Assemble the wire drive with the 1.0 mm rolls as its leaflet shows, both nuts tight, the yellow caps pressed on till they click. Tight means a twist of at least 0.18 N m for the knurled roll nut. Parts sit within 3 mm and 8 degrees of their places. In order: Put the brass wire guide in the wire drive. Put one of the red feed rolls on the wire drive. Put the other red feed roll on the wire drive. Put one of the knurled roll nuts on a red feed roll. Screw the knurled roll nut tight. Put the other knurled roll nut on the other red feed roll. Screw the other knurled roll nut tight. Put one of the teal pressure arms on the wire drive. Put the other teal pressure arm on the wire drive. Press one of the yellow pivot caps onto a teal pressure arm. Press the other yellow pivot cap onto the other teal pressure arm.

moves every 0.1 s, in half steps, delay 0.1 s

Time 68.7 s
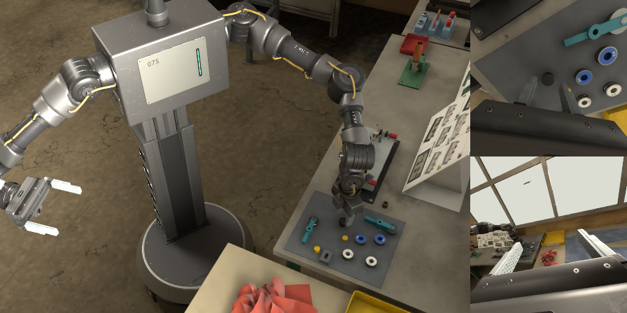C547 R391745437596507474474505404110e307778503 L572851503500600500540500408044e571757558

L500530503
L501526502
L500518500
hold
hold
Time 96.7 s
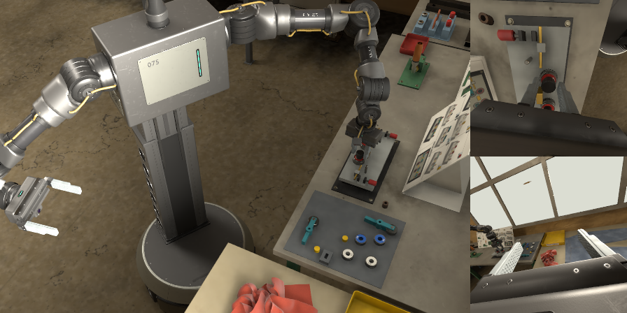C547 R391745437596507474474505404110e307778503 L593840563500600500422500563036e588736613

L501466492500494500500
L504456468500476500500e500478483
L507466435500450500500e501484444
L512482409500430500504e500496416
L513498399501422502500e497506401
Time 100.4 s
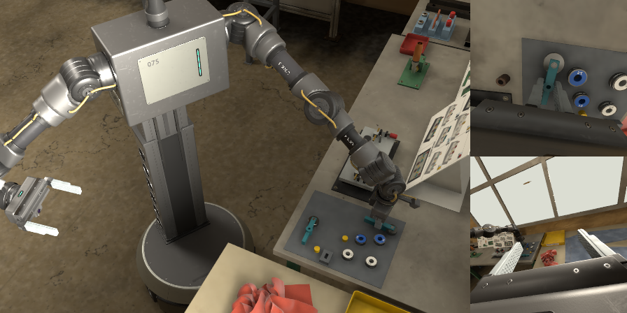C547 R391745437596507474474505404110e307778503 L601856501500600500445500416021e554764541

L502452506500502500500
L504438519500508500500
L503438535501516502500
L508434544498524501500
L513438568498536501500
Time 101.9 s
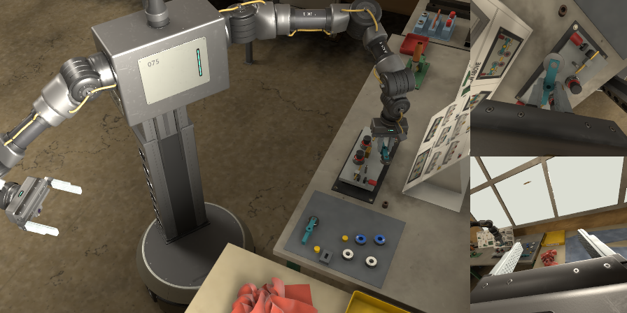C547 R391745437596507474474505404110e307778503 L612830562500600500400500508021e588732608

L520502615500558500500
L515512591501546502500
L511520562501532502500
L505518531500518500500
hold
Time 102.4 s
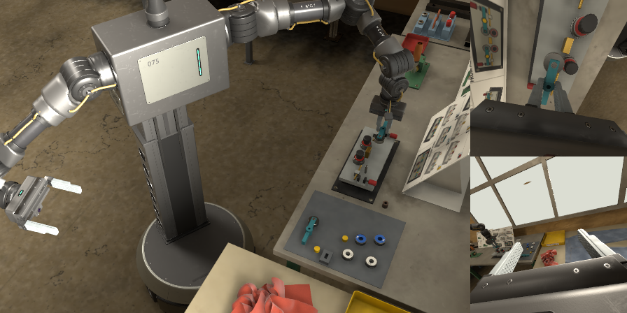C547 R391745437596507474474505404110e307778503 L616833585500600500412500547021e586733629

hold
hold
hold
L501506502
L500514503
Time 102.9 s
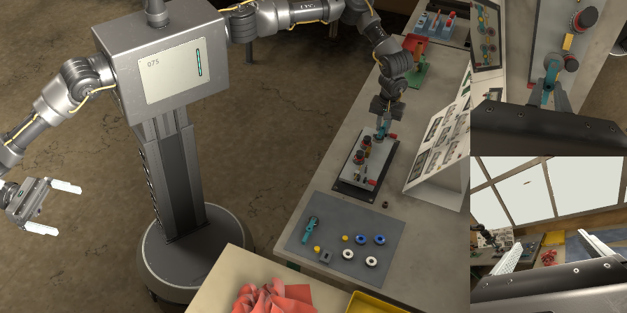C547 R391745437596507474474505404110e307778503 L616834585500600500412500548021e586733629

L500518503
L498516501
L500518500
L500522500
L500526500
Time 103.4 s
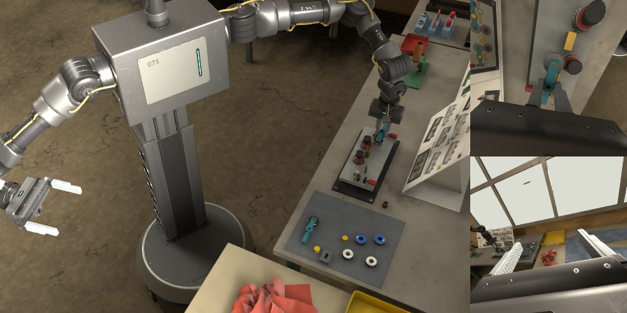C547 R391745437596507474474505404110e307778503 L616839586500600500412500548021e586735627

L500526500
L500526500
L500524500
L500514500
hold
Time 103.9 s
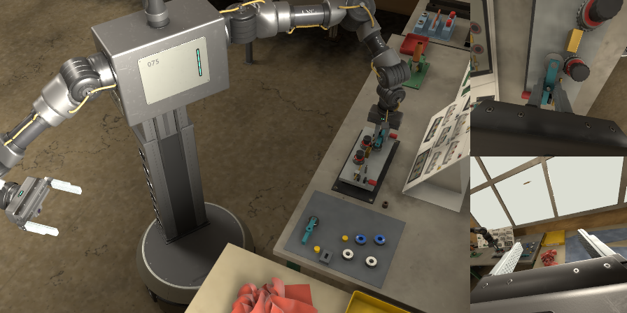C547 R391745437596507474474505404110e307778503 L616845586500600500412500547021e587737625

hold
L500502500500500500510
hold
hold
hold
L499486498
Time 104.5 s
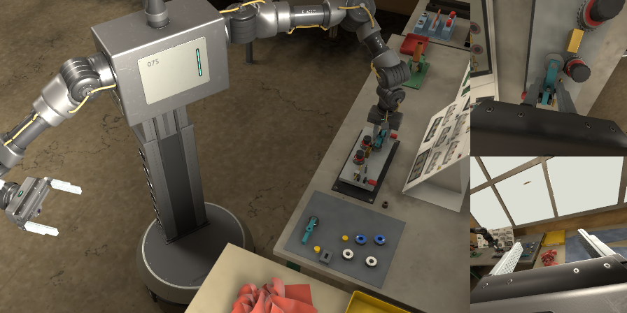C547 R391745437596507474474505404110e307778503 L616845586500600500412500548031e587737625

L498460497
L484438482
L462428456
L441438427
L427456407
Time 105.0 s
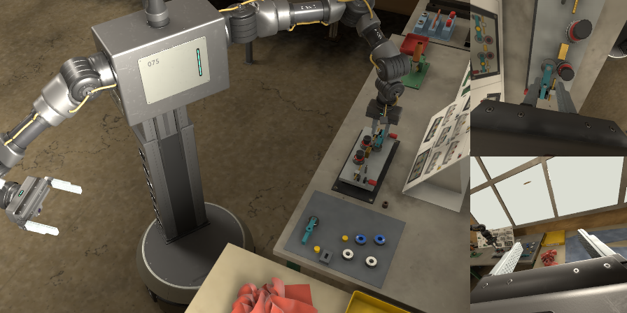C547 R391745437596507474474505404110e307778503 L611833580500600499412501547031e586734628

L419476396501498502509e511486430
L415490394e509488414
L415498394e509490404
L415502394
L415506394
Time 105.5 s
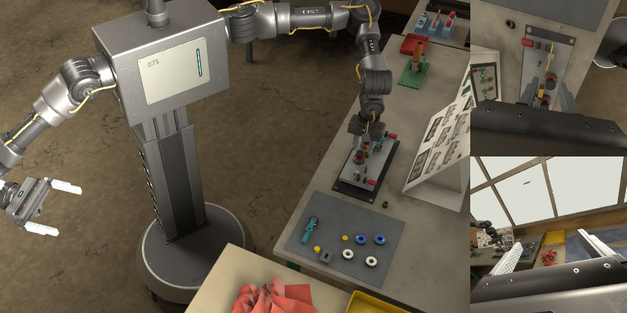C547 R391745437596507474474505404110e307778503 L591828554500600500412500547040e588731610

L413510395500498500500
L413510392
L413510392
L415514394e464510377
L414518397
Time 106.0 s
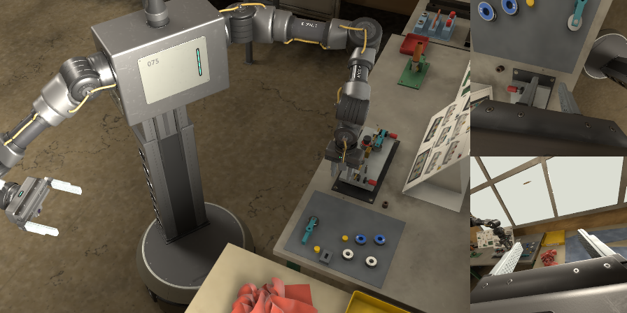C547 R391745437596507474474505404110e307777503 L569831527500600500411500546040e585733582

L417524397
L421532402
L425546409498498501500
L434558420
L451564440
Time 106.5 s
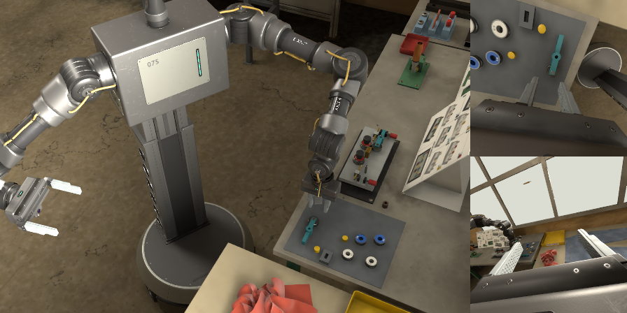C547 R391745437596507474474505404110e307778503 L548841501500600500411500545040e568742550

L470564463
L488550484
hold
hold
L501500502
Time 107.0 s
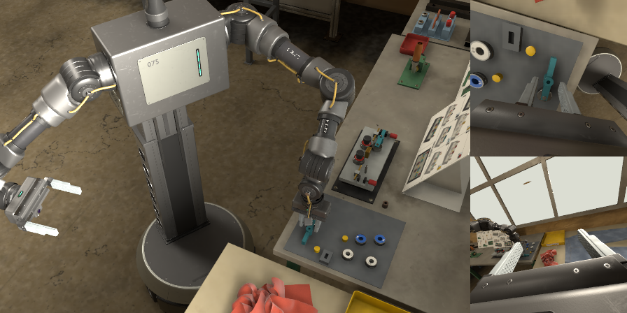C547 R391745437596507474474505404110e307778503 L543851496500600500411500545040e562749544

hold
L500502500
L500512500
L501522502
L501528502
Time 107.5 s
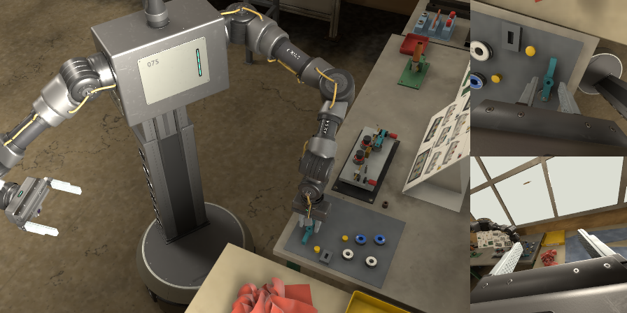C547 R391745437596507474474505404110e307778503 L543853496500600500411500545040e562750544

L503524500
L500516500
hold
hold
L501498502500502500460
hold
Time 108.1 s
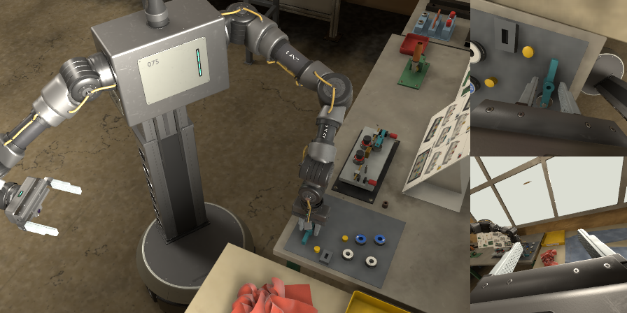C547 R391745437596507474474505404110e307778503 L544856496500600500411500545040e561753544

hold
L500500500
hold
hold
hold
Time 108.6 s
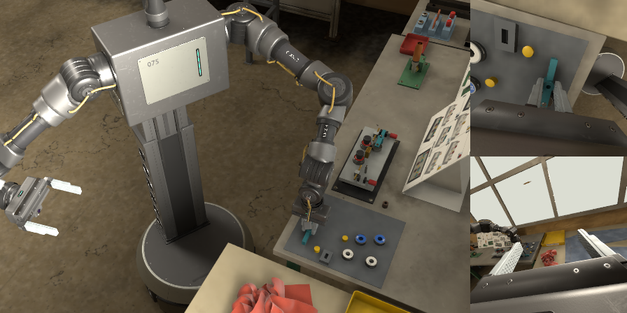C547 R391745437596507474474505404110e307778503 L544856496500600500411500546021e561753544

hold
L500474500
L505446504
L520420517
L537414540
L559420561e559436563
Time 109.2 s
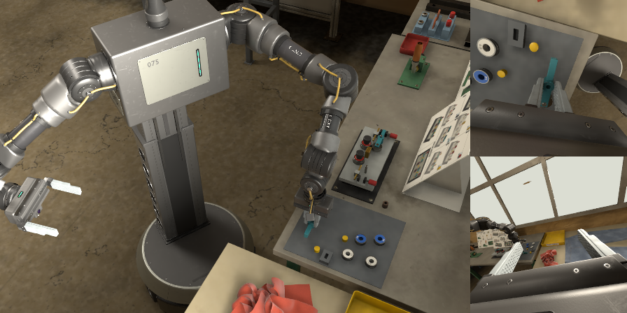C547 R391745437596507474474505404110e307778503 L546845498500600499411500546021e565747546

L577436578
L587456588
L589470591
L590478592502502499500
L592482594
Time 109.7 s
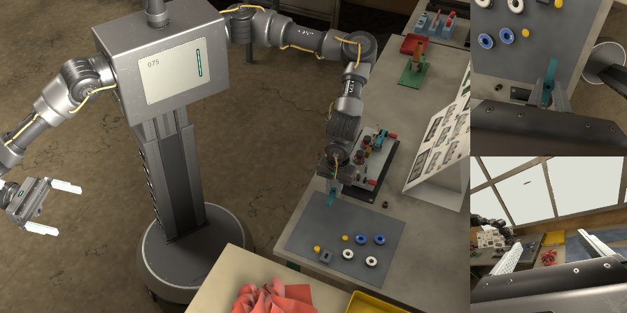C547 R391745437596507474474505404110e307778503 L566832518500600499411500546021e580735567

L593484593
L593488593e525484598
L589494591500502500500e519488593
L584500584e513492582
L566512566
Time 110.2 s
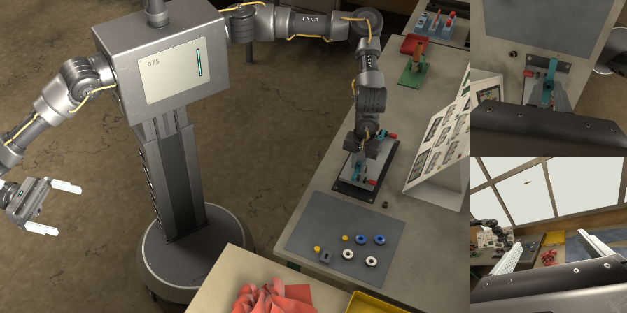C547 R391745437596507474474505404110e307778503 L588830541500600499412500547021e587731592

L545520544
L521516522
L508506507
hold
hold
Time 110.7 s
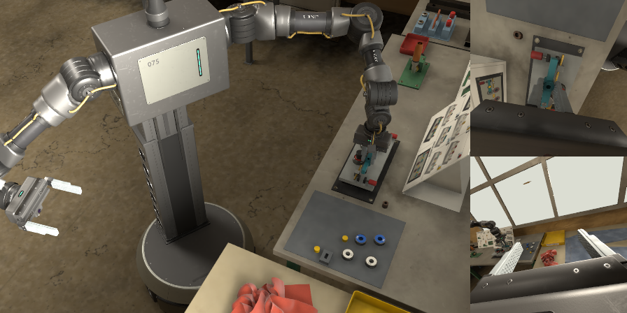C547 R391745437596507474474505404110e307778503 L597833549500600500412500547021e588732601

hold
L500508503
L500516503
L500520503
L500516500
L500518500
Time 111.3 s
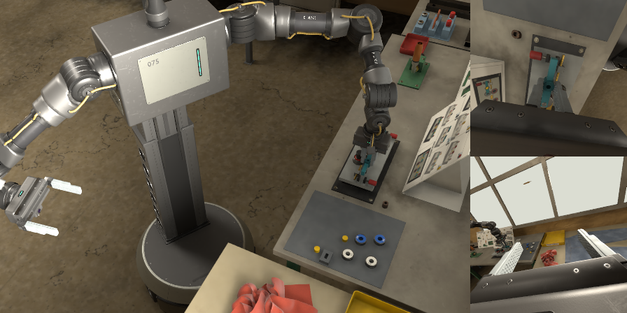C547 R391745437596507474474505404110e307778503 L597836549500600500412500547021e588734601

L500522500
L500526500
L500526500
L500526500
L500524500
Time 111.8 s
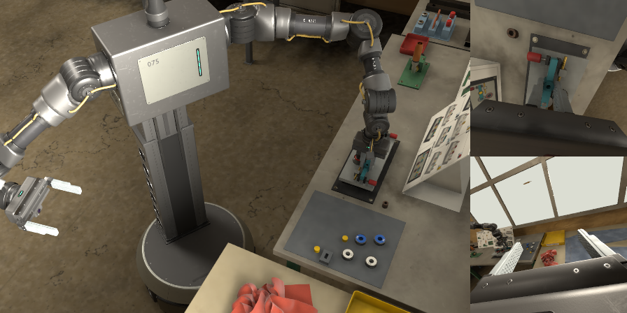C547 R391745437596507474474505404110e307778503 L597842549500600500412500547021e588738598

L500516500
hold
hold
L500502500500500500510
hold
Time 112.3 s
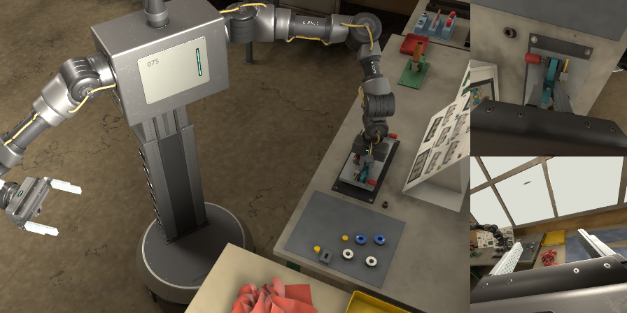C547 R391745437596507474474505404110e307778503 L597845549500600500412501547021e588739598

hold
hold
L498486497500498500500
L496462491499494498500
L487448465492478493500
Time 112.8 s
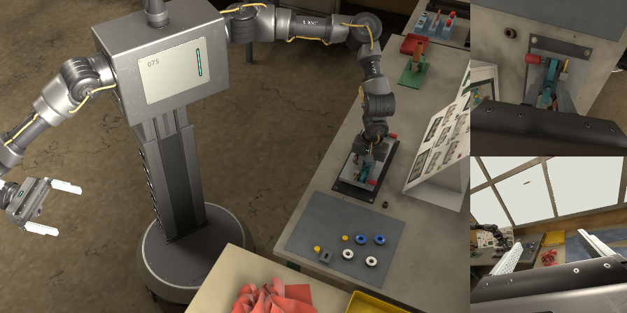C547 R391745437596507474474505404110e307778503 L596842548501600499411501546031e588737598

L473454426481456484500
L459472394472438479505
L455488382466430480500
L454500377461428484500e487522432
L454506380458428486500e482528421
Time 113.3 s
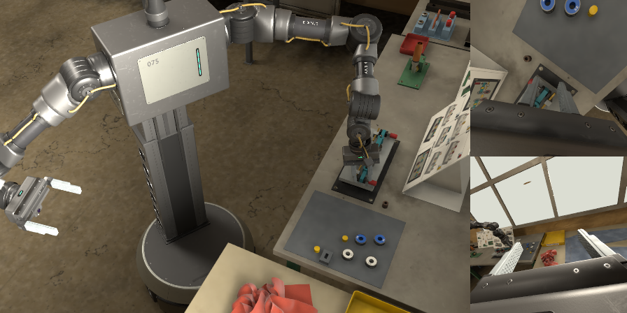C547 R391745437596507474474505404110e307777503 L587835524520596481402520495036e587738589

L453508383453432490500e475536419
L453512383450434492500
L455524384449436495500
L457540388447442499500
L465552412456454500500
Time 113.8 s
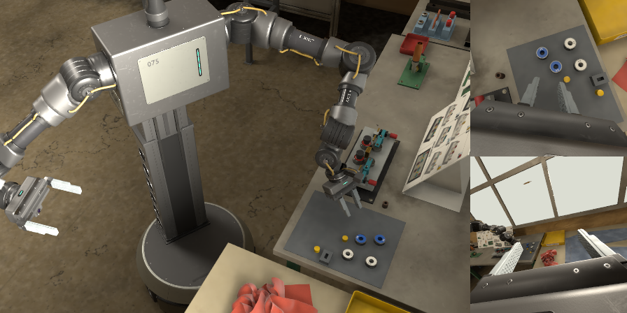C547 R391745437596507474474505404110e307778503 L577839498540584463420512441036e580747572

L479558448472472499500
L491546474484486499500
L500526493
hold
hold
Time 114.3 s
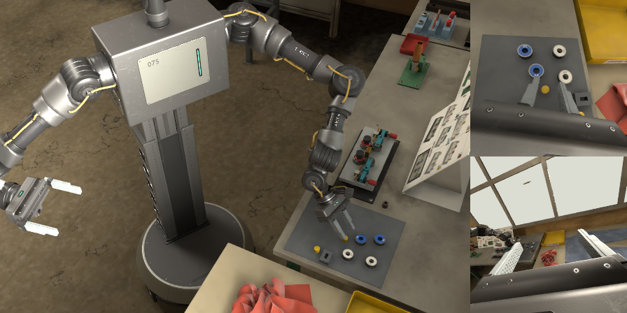C547 R391745437596507474474505404110e307778503 L573849487548576456432500426036e573761563

hold
L500520500
L501538502
L500546503
L501538502
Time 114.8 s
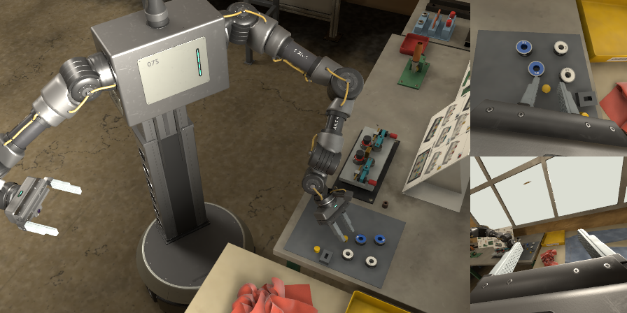C547 R391745437596507474474505404110e307778503 L573855487548576456432500427036e571764563

L498524501
L498510501
hold
L500498500500500500464
hold
hold
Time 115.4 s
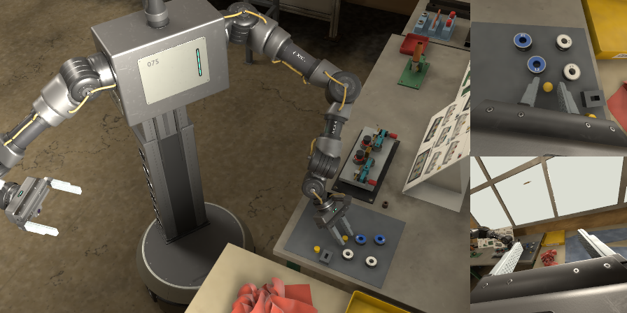C547 R391745437596507474474505404110e307778503 L573858487547576456432500427036e570766562

hold
L500500500
hold
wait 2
L501474502e507482500
L504446509500498500500e519466509
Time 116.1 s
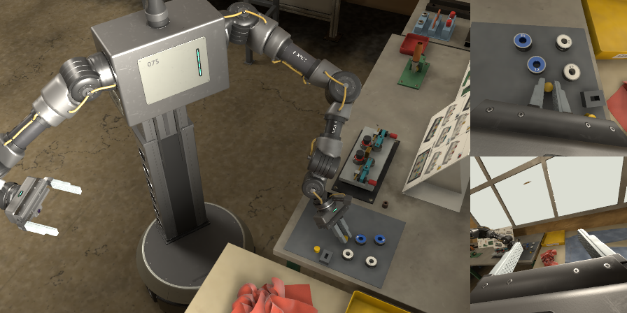C547 R391745437596507474474505404110e307778503 L573858487547576456432500427017e570766562

L515424531500494500500
L527422560501490502500
L541430586501486502500
L551444606502482503500
L556462620502480503500
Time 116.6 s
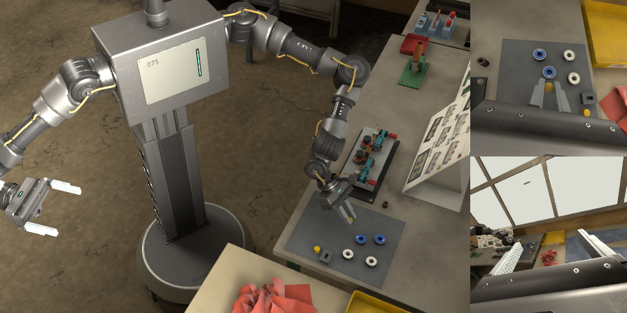C547 R391745437596507474474505404110e307778503 L579841500550577460437499422017e580755576

L558472623503478500500e536468590
L558480626503478500500
L558484626503478500500
L558488626501478502500
L558488626500478500500
